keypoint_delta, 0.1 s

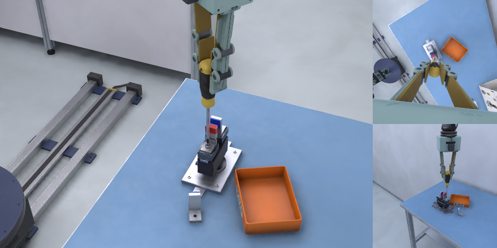R 41 608 847, 0 100 0, 53 0 -85, 30. Camera 881, -1 65 76, 100 1 0

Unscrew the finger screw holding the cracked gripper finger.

R500500499523499475478499521
